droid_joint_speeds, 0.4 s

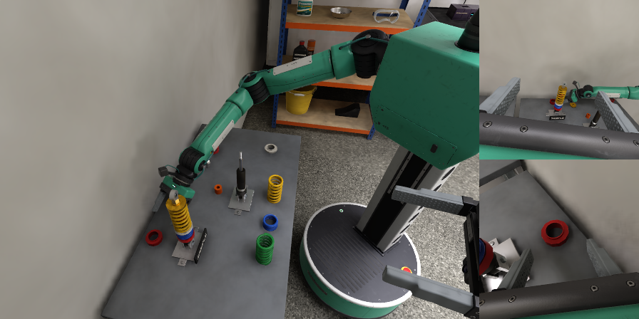R joints 59 41 -77 65 -115 24 9, 828 -320 820, 72 26 -64, 34 -94 0, 78. L joints 47 33 -3 111 -93 71 -14, 621 214 1292, 53 -84 -12, -85 -53 2, 110. Torso joints 658. Base. Camera 872 259 1584, -37 -61 -70, -85 53 -2

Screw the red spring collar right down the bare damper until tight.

[0.01, -0.23, 0.05, -0.25, -0.23, 0.03, 0.22, 0.36, 0.00, 0.00, 0.00, 0.00, 0.00, 0.00, 0.00, 0.00, 0.000, 0.000, 0.000, 0.000]
